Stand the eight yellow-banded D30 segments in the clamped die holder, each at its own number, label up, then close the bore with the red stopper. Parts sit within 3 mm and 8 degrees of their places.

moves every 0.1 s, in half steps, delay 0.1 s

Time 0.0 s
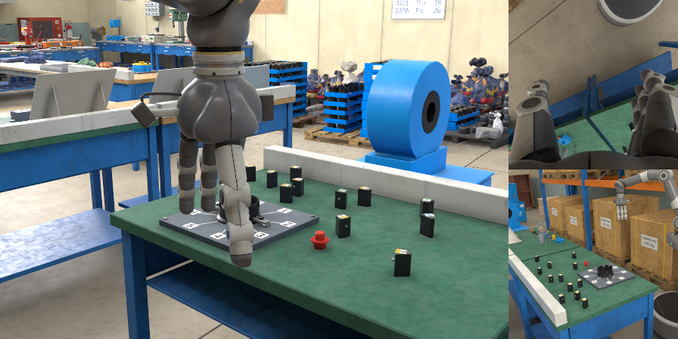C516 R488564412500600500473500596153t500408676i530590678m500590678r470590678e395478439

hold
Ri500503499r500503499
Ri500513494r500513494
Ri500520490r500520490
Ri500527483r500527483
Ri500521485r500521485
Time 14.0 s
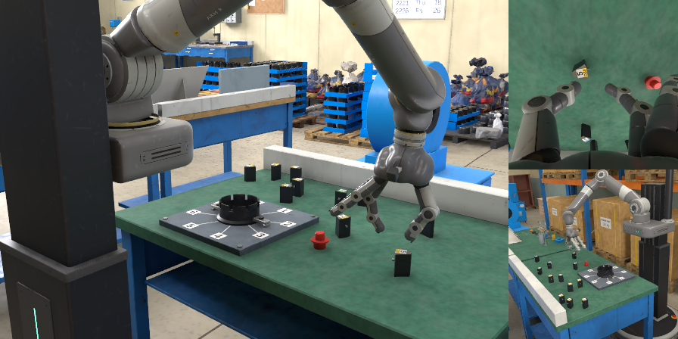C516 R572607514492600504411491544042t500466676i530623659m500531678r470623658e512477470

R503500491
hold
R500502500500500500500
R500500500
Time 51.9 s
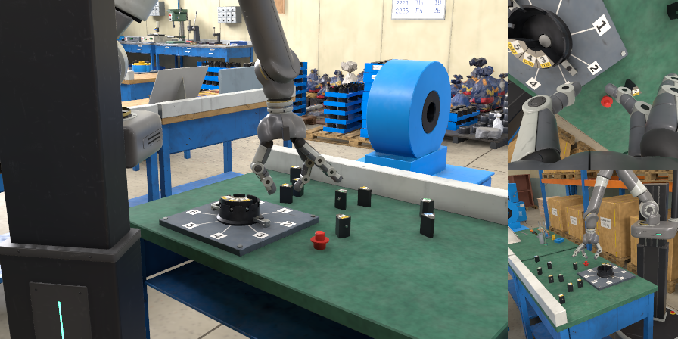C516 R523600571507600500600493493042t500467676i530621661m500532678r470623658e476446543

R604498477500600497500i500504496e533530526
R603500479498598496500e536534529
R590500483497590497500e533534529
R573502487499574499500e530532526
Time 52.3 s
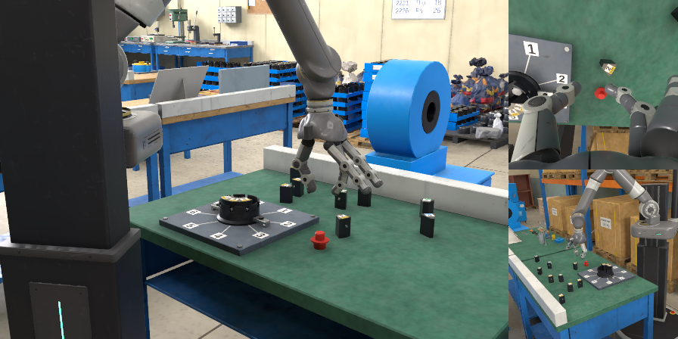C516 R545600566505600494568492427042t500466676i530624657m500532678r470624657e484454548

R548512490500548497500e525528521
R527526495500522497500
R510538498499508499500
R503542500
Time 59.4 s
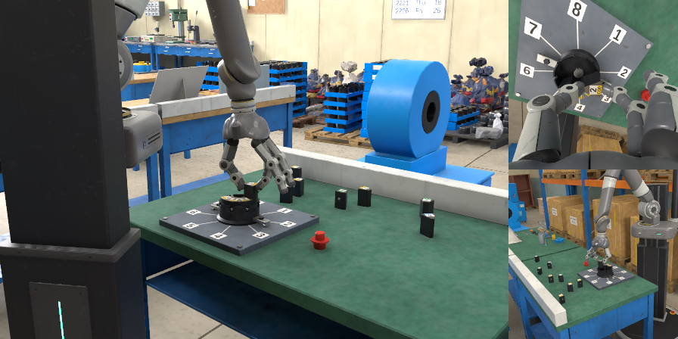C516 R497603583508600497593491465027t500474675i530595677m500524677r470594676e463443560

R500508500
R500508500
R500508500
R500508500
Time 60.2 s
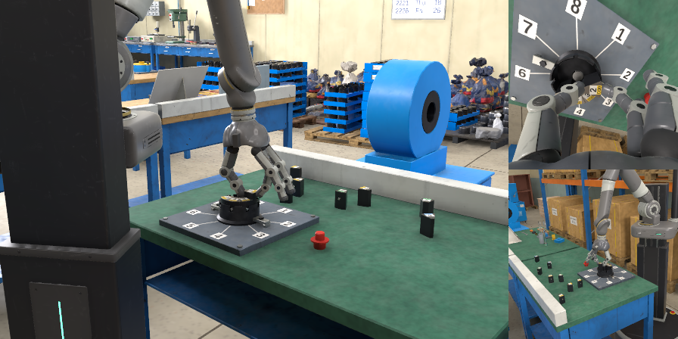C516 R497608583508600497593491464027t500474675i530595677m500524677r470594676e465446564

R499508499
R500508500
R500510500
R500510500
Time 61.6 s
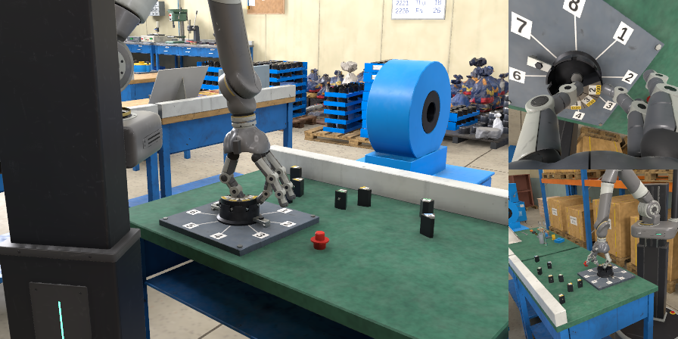C516 R497611583508600497593491464032t500470676i530595677m500526678r470594676e467448566

Rt500501499
R500494500
R500484500
R502468504500504500500
R506450511500510500500t500502500
R519452532499530501500t500501500i500507497m500501500r500507497
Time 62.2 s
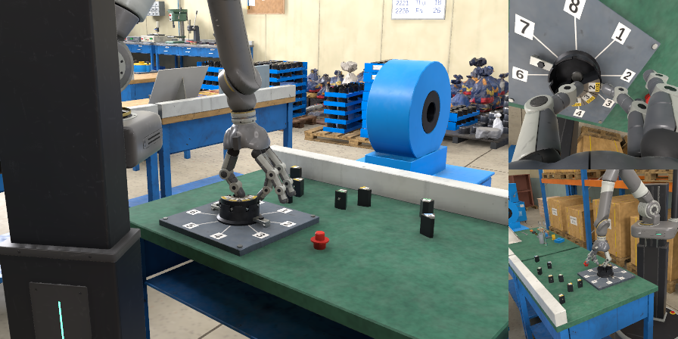C516 R497606583509600497592491462032t500471675i530595677m500526678r470594676e463444562

R534470563499558501500t500500501i500517491r500518490e496506518
R552490591500582500500t500495500i500518489m500505500r500520488e513528551
R564498607500600500500t500495500i500515490r500518488e519542570
R565500614500608500500t500496500i500513490m500504500r500512491e521554580
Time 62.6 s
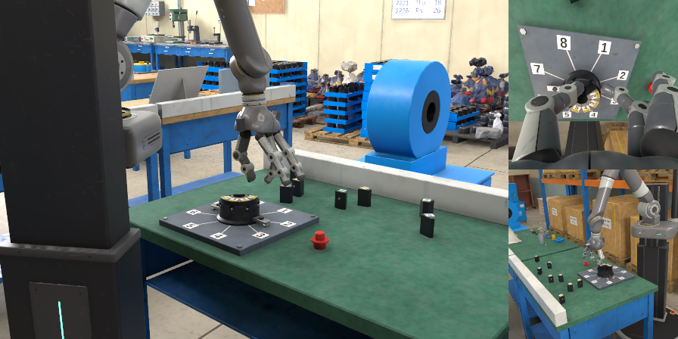C516 R506600599506600493563491422036t500469676i530611668m500528678r470612666e464448571

R568500617500610500500i500511492r500509493
R568500617501610499500i500507494
R567500618501610499500r500503497
R562500612501602499500i500502498e517576566
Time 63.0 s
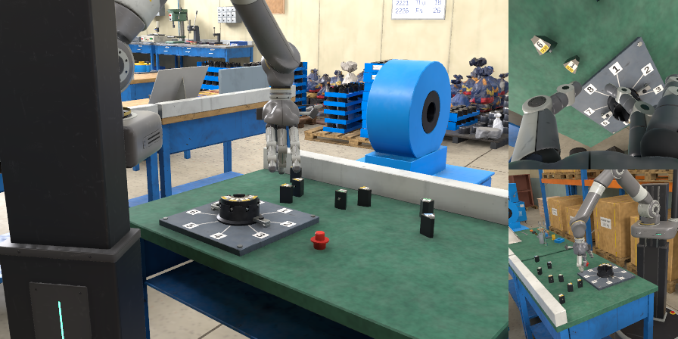C516 R520600624498600490482490402041t500467676i530623658m500531678r470623658e468464589

R556500598503590497500r500501499e518570550
R544508570503566497500
R526520539501538499500
R512532517501516499500
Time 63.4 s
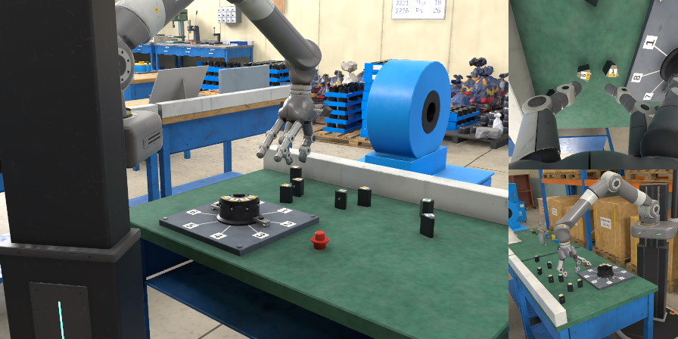C516 R531602643493600493429490430041t500467676i530625657m500531678r470625657e471478599

R506542503503504497500
R501536499
R500518497
R501504499
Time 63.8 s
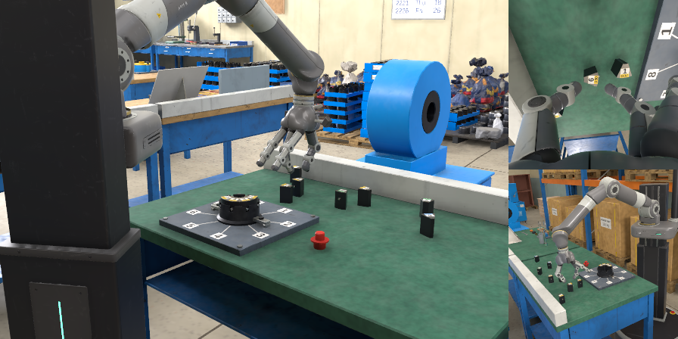C516 R532609645493600494426491433041t500467676i530625657m500531678r470625657e473482600

hold
hold
R501508499
R503520497t500502500m500498500
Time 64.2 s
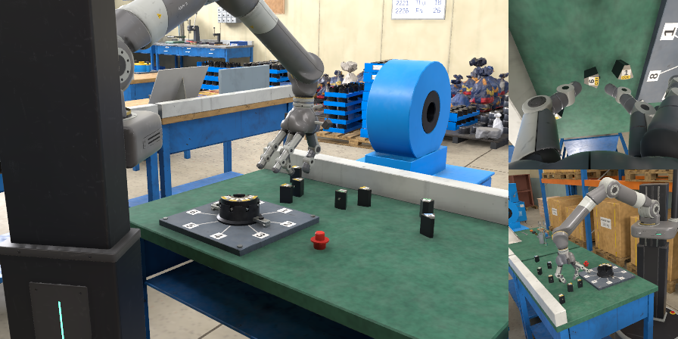C516 R532610644494600494426492433041t500467676i530625657m500531678r470625657e473482600

R504532498i500499501m500496500r500499501
R500536500i500501500m500498500r500501500
R499526501t500503499i500499501m500495499r500499501
R500514500t500499500i500499500m500501500r500499500
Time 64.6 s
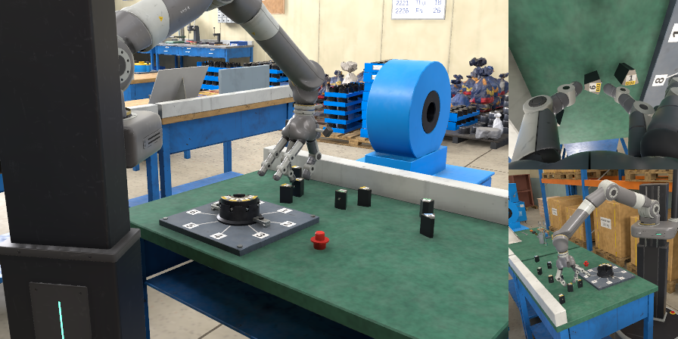C516 R532616644493600494426491433037t500469675i530626656m500528678r470626656e475487602

Rt500500501i500500499r500501499
R500502500i500503497m500502501r500505496
Ri500503497r500505496
Rr500502498
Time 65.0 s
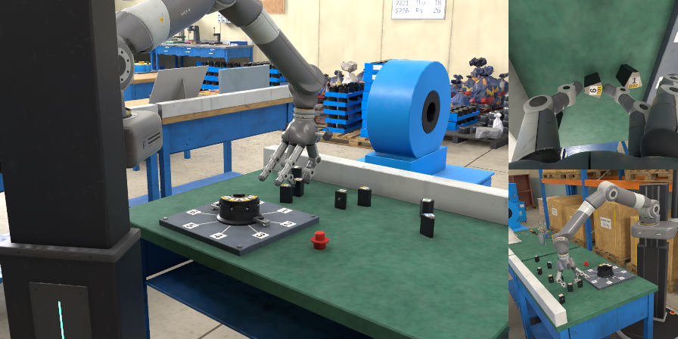C516 R532618644494600494426491433037t500469676i530620661m500529678r470624657e475487602

Rt500505500i500505496m500496500
Rt500506500m500495500
Rt500506500m500495500
Rt500501500m500499500
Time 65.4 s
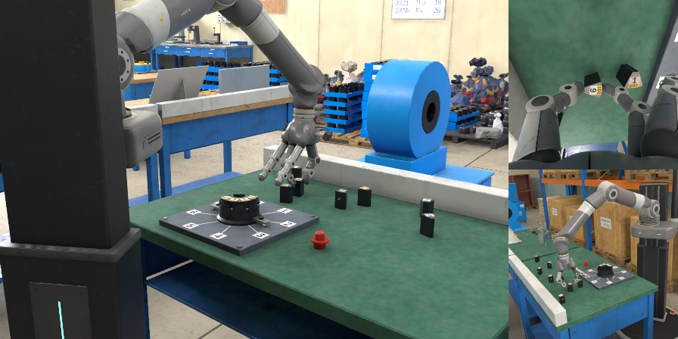C516 R532618644494600494426492433030t500472676i530622659m500526678r470623659e475487602

Rt500505498i500501499m500494498r500501499
Rt500509497i500497503m500487496r500497502
R500498500t500512496i500493506m500483494r500493506
R499490499i500491507r500492506
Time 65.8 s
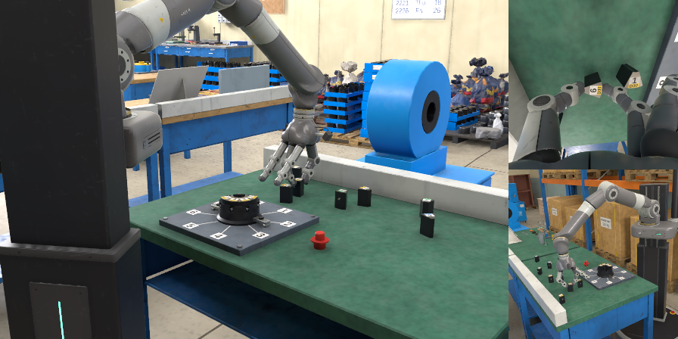C516 R532618644494600494426491433027t500474676i530620661m500524678r470617664e475487602

R499476499500496500500t500513496i500491507m500483494r500494505
R493448493500478500500i500493505r500495504
R485420483500458500500t500512496i500494504r500494504e485436472
R475408474500432500500m500482494r500497502e480418457
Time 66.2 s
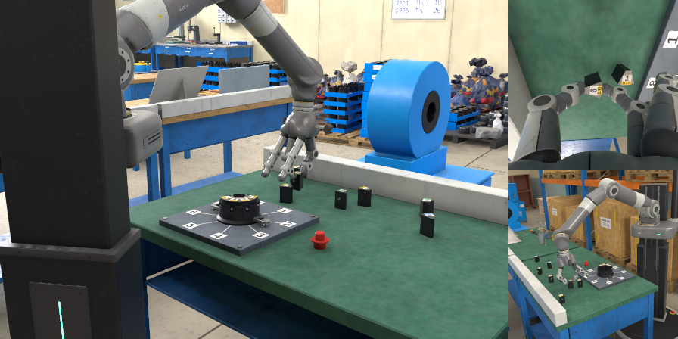C516 R531608642495600494439492422027t500474676i530609669m500524678r470609670e472478598

R467414466499408501500i500496502e477416448
R461442463499396501500i500496502e480428451
R461470460499392501500i500495503r500503498e486442454
R462488459499390501500i500494503e492452454
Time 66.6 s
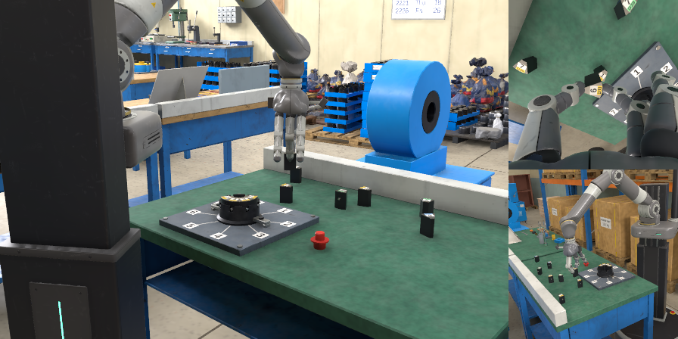C516 R523595634501600492510492401027t500474676i530604672m500524678r470606672e468462587

R462494459499390501500e496458452
R461498460500392500500e497462451
R461498460500392500500i500496501e499464449
R462498459499392501500e501468446
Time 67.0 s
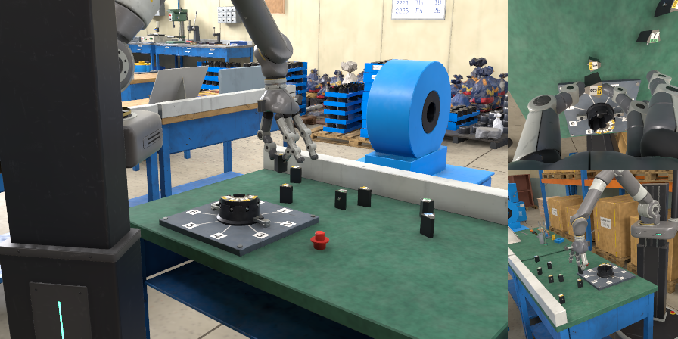C516 R515594625507600495581491442027t500474676i530598675m500524678r470606672e467453576

R462498459499392501500i500496502e504472443
R462498456499392501500e506474442
R464496457499392501500e507476440
R462498459500392500500e511482439
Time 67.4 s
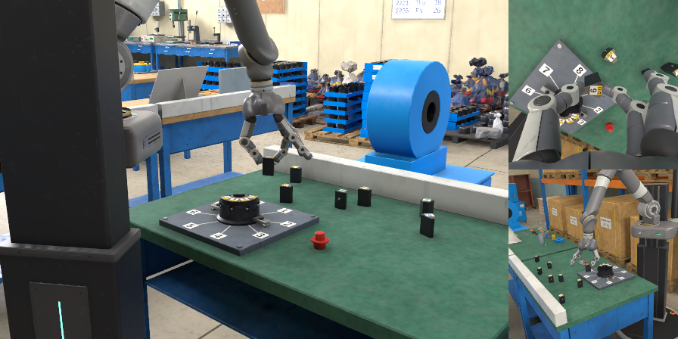C516 R507594616509600502597491522027t500474676i530595676m500524678r470606672e468447564

R462500459500392503500e514486439
R465498458500394503500e517490439
R466498460499396501500e518494437
R466498460500398500500
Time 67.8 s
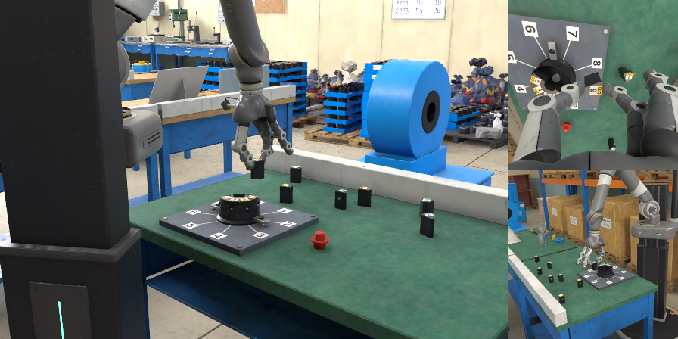C516 R498594607505600507549492587027t500474676i530594677m500524678r470606672e471445550

R466498463500398503500
R466498463500396503500
R466500463499396501500
R465500461499396501500
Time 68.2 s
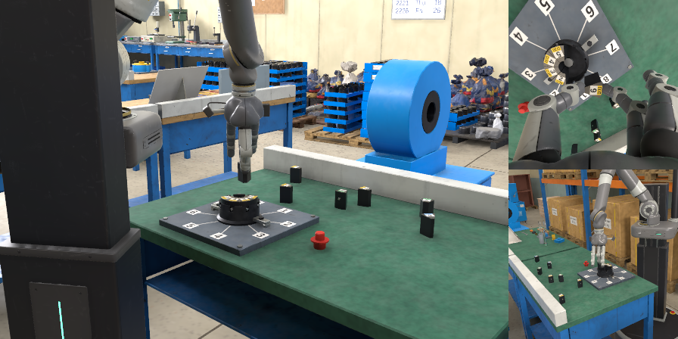C516 R491594599498600508472492596027t500474676i530594677m500524678r470606672e475445538

R465500461500396503500e523514444
R468500464501404501500e520514450
R472500468500414500500e515510461
R478500479500436500500
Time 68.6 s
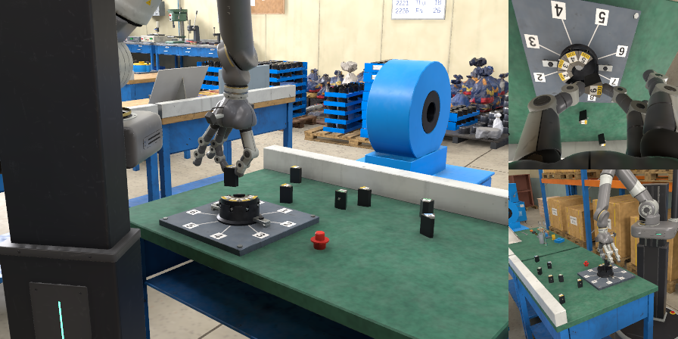C516 R484594591493600505415491551027t500474676i530594677m500524678r470606672e479447528

R487500488499464501500
R494506494499486501500
R499514499
R500512500500500500500
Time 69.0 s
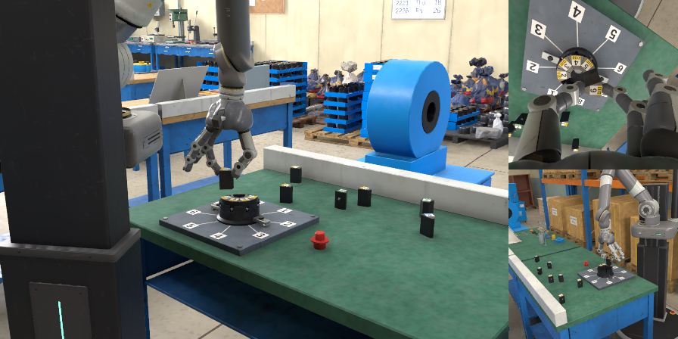C516 R482596589491600503407491536027t500474676i530594677m500524678r470606672e481449527

R500504500
R499500499
hold
hold
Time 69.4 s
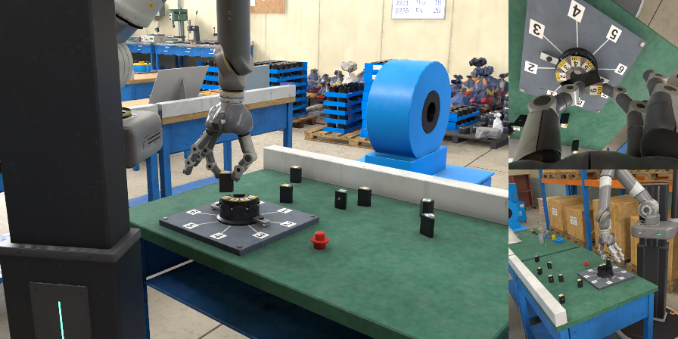C516 R482597589492600503407491536027t500474676i530594677m500524678r470606672e481449527

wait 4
R501500499500498500500
R503504497
R501508496500498500500
R500508497
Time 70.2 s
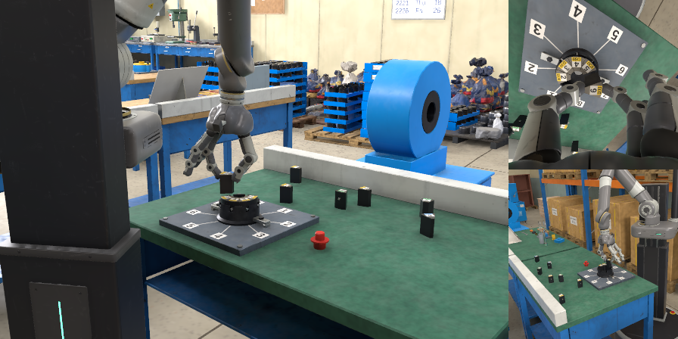C516 R482598588491600503407491535027t500474676i530594677m500524678r470606672e482450528

R500508500
R500510500
R503510500
R503508500
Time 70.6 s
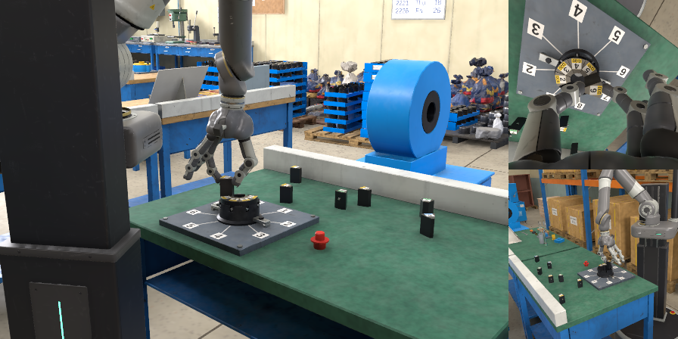C516 R482601588491600503407491535027t500474676i530594677m500524678r470606672e484451529

R501508499
R500508500
R500508500
R500508500
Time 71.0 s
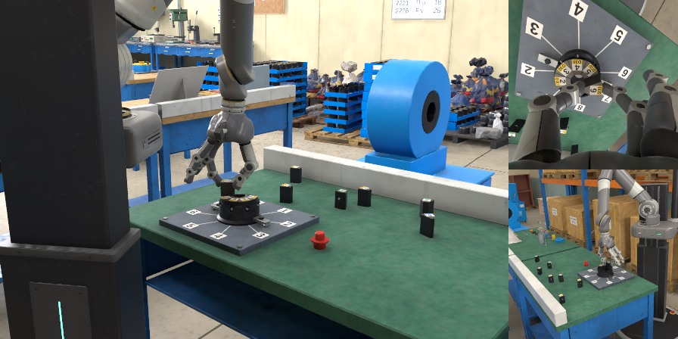C516 R483603588491600503407491535027t500474676i530594677m500524678r470606672e485452530

R500510500
R500510500
R500508500
R500508500
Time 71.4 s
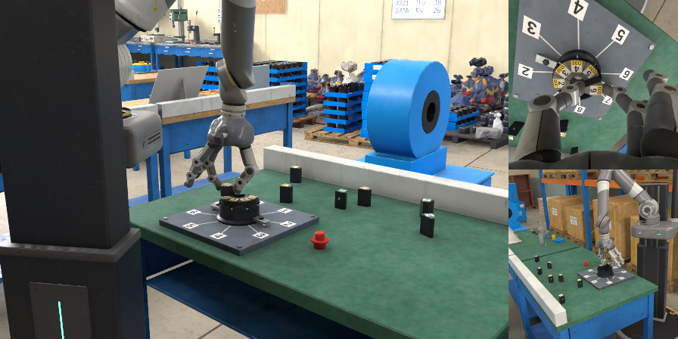C516 R483605588491600503407491535027t500474676i530594677m500524678r470606672e486454532

R500508500
R500508500
R500510500
R499510499
